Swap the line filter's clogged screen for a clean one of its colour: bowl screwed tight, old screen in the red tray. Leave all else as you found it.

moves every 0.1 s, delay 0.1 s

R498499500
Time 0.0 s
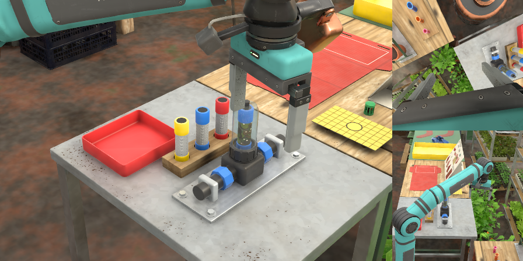C533 R522612419500600500446500584110

R499500504500504500500
R499502509500511500494
R499506521500524500500
R499510532500539500495
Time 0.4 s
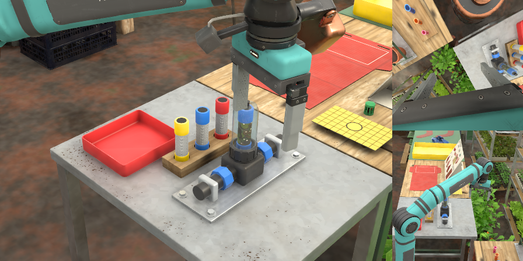C533 R522613422500600500457500590104

R500514541500550500500
R500516546500556499500
R500517547500558499495
R500516548500559499500
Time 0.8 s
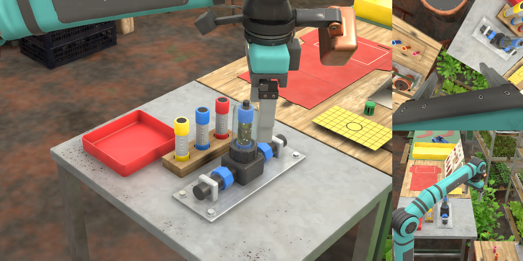C533 R523618435500600500509500600095

R500516548500559500496
R501516548500559500500
R500516548500559500495
R500516547500559500500
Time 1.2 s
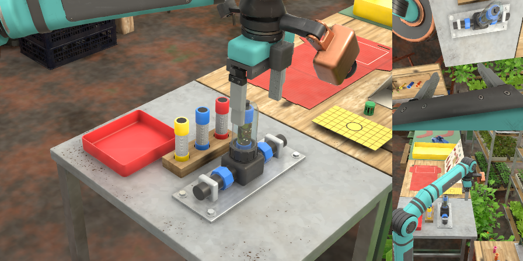C533 R523625453500600499577501563086

R500516547500559499496
R500517547501559499500
R500517548501559500495
R500516548501559500500
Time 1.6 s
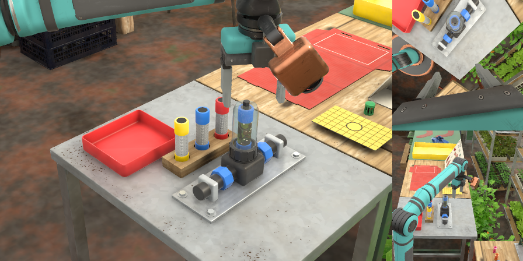C533 R524631470500600500600500498077

R501516547500559500496
R501517547500558500500
R500516544501555500500
R500512536501545500500
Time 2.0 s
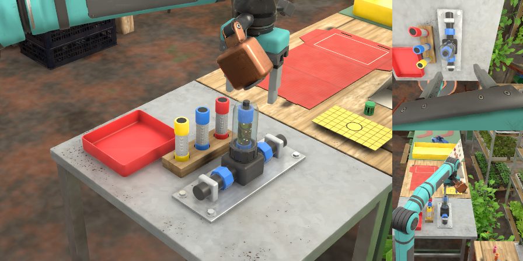C533 R525637486500600499575499434073

R499508525501532500500
R499503513501517500500
R499501505
R499499501500502500500
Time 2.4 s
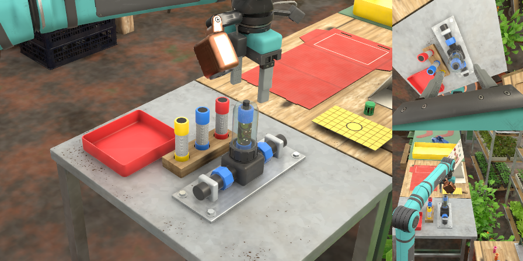C533 R525640492501600500554500416073

hold
hold
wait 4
R498498499
hold
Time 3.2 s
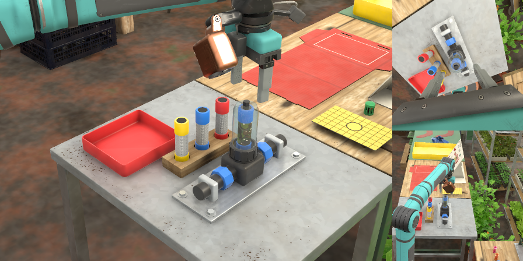C533 R525640493500600500553500415073

hold
hold
hold
R498503500
R497510501
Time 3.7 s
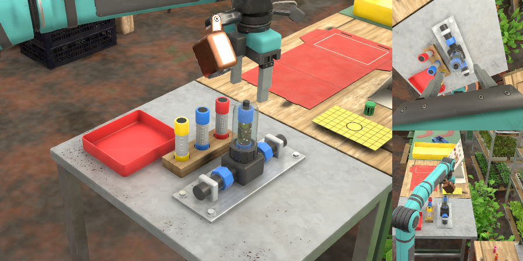C533 R524640492500600500553500415073

R497522502500499500500
R497531502
R497538501
R497538501
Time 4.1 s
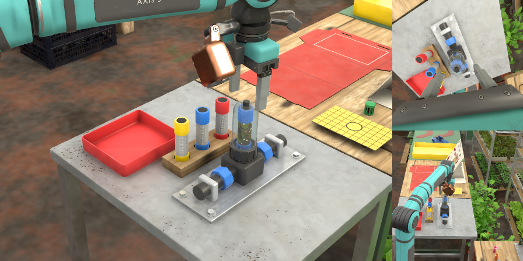C533 R524648493500600500554500416073

R498531500
R499522500
R499511500
R499504500501500500467
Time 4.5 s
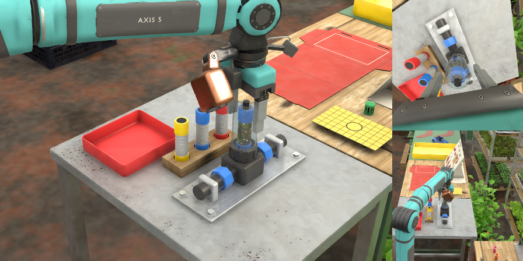C533 R524658493500600500554500416073

hold
hold
hold
R499499500500498500500
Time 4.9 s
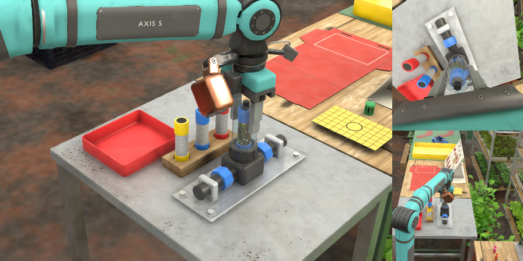C533 R524659493500600500554500416049

R499498500500486500500
R499497500500471500500
R499497500500453500500
R499496500500441500500
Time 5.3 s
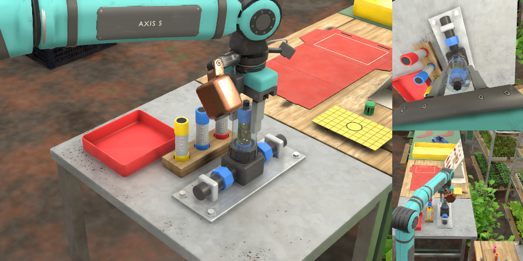C533 R524659493500600500569500428049

R498496500500434500500
R498496500500432500500
R498496500500432500500
R498496500500432500500
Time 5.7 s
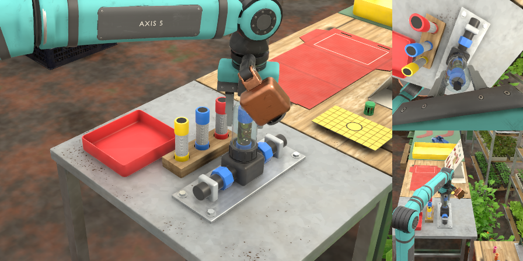C533 R524659493500600500600500497049

R498496500500433500500
R497496500500433500500
R497496500500432500500
R497496500500432500500
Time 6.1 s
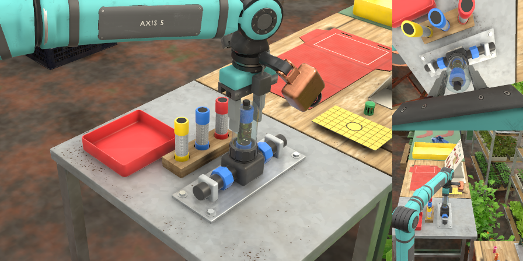C533 R524659493500600500572500570049

R497496500500432500500
R497496500501432500500
R496496500501432500500
R496496499501432500500
